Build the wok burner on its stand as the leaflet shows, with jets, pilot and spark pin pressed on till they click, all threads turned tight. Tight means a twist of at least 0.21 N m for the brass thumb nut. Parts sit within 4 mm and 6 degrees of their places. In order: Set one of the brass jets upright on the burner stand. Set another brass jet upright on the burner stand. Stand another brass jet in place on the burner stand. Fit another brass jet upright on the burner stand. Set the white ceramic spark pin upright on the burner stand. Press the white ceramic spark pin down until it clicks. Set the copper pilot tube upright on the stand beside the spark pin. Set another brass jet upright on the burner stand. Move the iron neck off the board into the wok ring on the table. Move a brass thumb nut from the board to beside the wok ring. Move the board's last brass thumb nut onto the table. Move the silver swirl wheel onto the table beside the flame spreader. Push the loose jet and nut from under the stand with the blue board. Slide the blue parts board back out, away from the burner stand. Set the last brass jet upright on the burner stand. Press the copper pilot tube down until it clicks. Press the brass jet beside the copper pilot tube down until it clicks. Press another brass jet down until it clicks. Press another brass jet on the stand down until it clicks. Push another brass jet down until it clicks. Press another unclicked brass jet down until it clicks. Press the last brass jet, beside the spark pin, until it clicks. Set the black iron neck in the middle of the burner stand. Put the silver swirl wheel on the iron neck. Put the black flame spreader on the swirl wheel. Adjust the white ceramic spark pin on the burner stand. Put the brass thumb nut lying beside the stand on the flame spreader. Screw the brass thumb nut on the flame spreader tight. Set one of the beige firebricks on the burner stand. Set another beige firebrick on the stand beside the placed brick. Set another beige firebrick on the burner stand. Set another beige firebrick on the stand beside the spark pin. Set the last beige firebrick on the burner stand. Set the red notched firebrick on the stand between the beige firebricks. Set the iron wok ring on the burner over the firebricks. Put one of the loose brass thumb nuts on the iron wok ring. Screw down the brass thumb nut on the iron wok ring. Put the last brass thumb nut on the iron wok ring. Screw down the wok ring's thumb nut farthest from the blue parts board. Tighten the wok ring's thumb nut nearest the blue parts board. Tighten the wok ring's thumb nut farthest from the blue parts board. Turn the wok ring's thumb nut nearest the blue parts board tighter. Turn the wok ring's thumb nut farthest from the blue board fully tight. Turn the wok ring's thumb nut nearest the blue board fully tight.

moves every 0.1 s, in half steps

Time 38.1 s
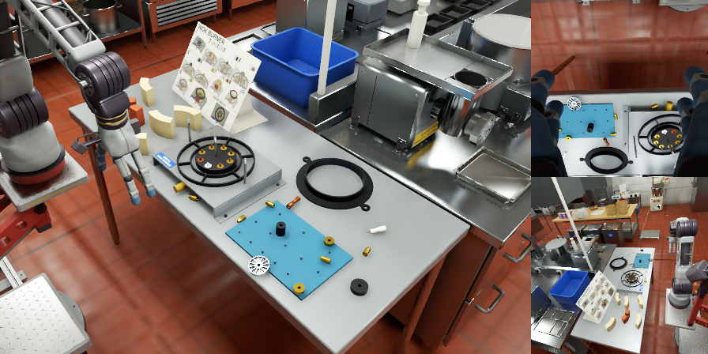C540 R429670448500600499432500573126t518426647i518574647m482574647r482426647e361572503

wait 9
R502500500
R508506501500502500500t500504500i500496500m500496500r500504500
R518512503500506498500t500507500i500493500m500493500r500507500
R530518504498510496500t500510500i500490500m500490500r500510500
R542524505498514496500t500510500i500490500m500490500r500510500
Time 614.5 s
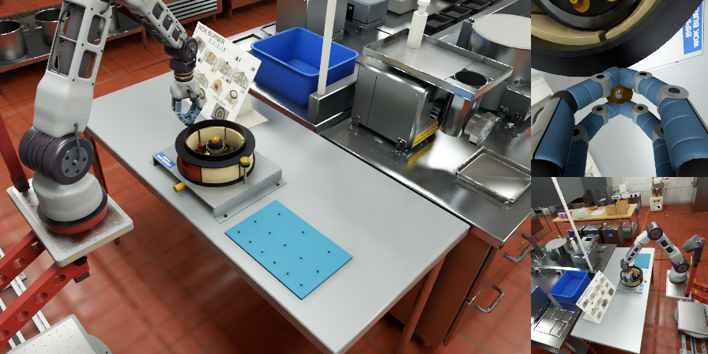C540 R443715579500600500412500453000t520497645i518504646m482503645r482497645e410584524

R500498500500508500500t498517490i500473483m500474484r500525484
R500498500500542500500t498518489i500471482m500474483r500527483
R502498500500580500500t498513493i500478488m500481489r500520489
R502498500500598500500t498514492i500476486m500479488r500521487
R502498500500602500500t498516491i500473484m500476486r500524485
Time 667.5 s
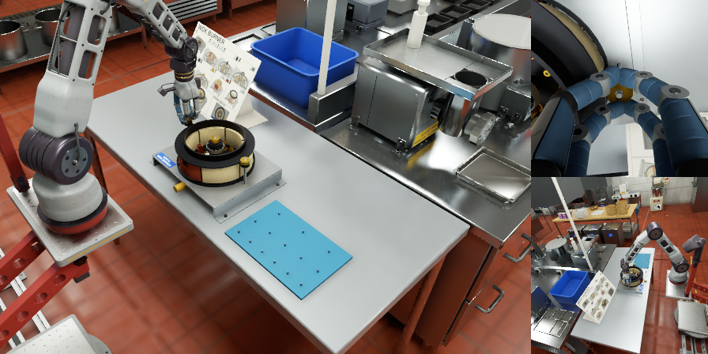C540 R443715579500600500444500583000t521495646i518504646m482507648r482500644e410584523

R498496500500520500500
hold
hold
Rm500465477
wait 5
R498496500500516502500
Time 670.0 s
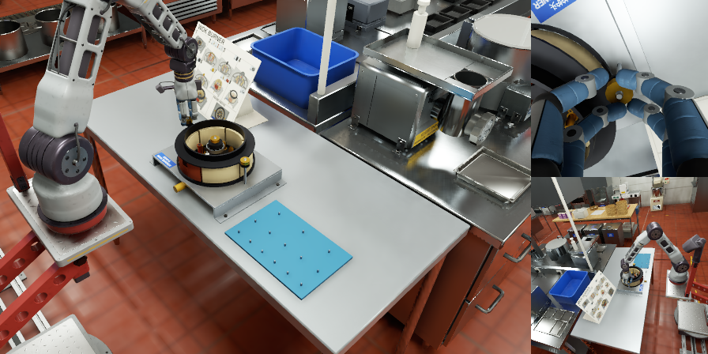C540 R443715579500600500468500595010t519480646i518506643m482518646r482499640e410584523

Ri500526503r500466507
Ri500523503r500465506
Ri500504501r500489502
R500500498498490500500i500496500r500500501
R500502496500478500500r500503501
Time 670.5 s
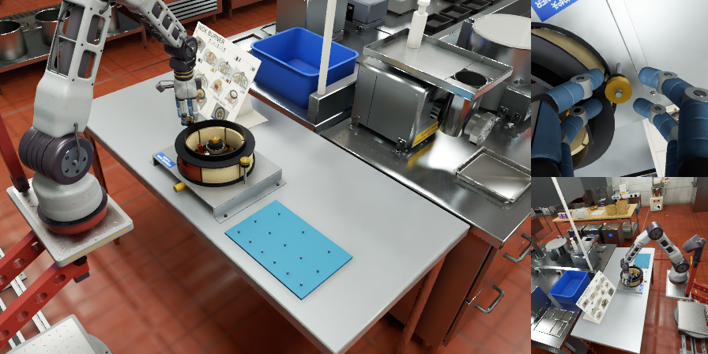C540 R443715579500600500464500593033t518477647i518526647m482523646r482472647e410584523

R500502498500474502500i500496500r500504501
R500500500500474502500i500498500r500503500
R500500502500482500500r500503500
R500500500r500502499
hold
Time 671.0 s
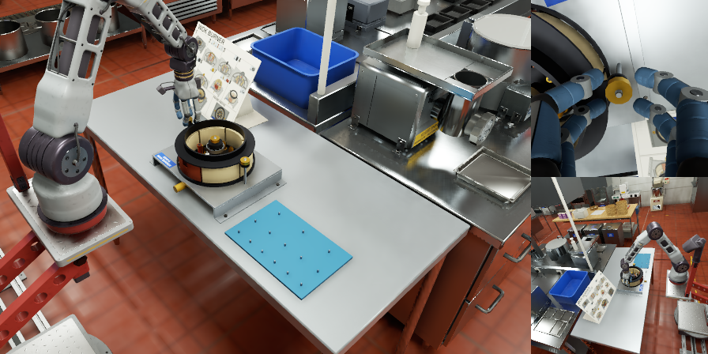C540 R443715579500600500450500587031t518477647i518523647m482523646r482477646e410584523

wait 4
R500502500
hold
hold
hold
R500484500
R504468496500498500500
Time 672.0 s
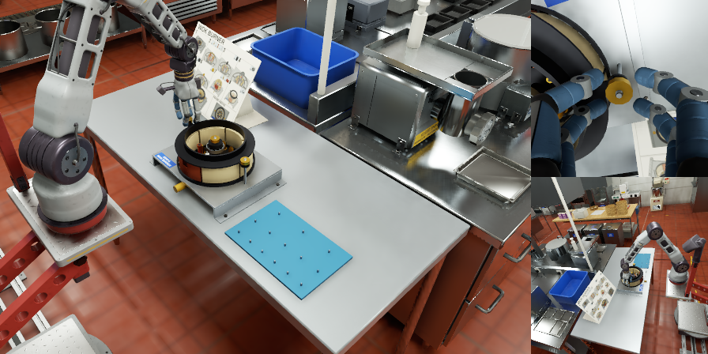C540 R443714579500600500450500587031t518477647i518523647m482523646r482477646e410584523

R524460474500488500500
R549466450500476500500
R567478429500464500500
R578492416500458500500
R584498410500456500500
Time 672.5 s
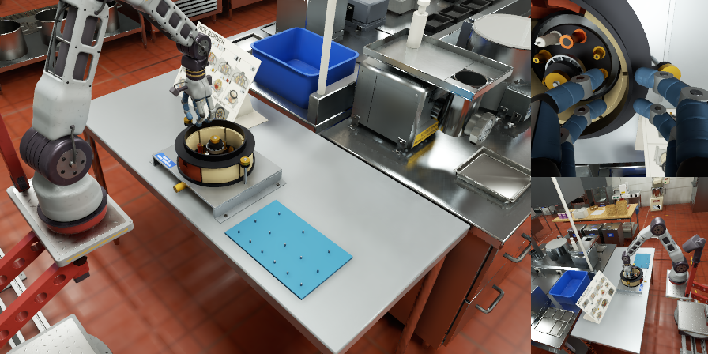C540 R456707565500600500431500572030t518477647i518523647m482523646r482477646e413580512

R584500408500454500500
R584500410500454498500
R584498410500454498500
R584498410498454498500
R584500410498456500500
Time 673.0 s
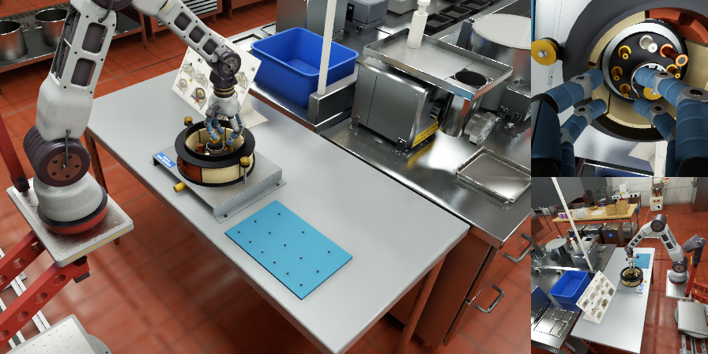C540 R479707541500600501407500538030t518477647i518523647m482523646r482477646e422580502

R578502416500458500500
R567506429500464498500
R541518457498478498500
R517528483498490498500
R504522496
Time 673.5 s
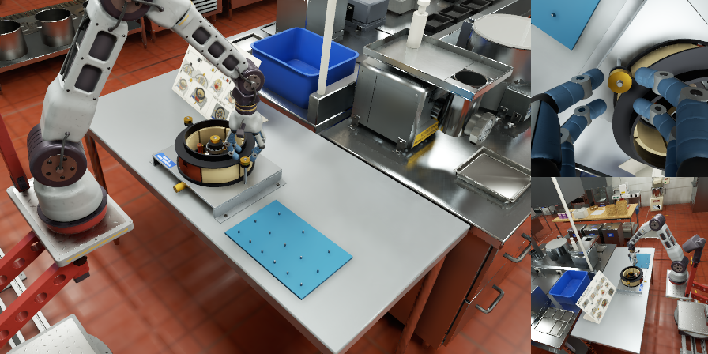C540 R493710526500600500401500512030t518477647i518523647m482523646r482477646e431583497

hold
hold
R498500502
hold
hold
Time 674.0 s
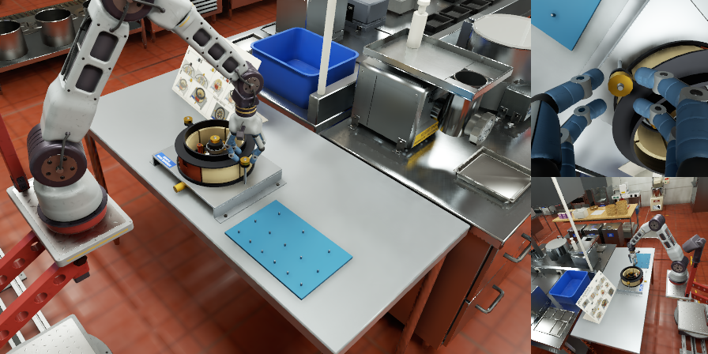C540 R493711526500600500401500512030t518477647i518523647m482523646r482477646e431583497

R500508500500504500500
R498514500500508500500
R498518500500508500500
R498516500500508500500
R500512500
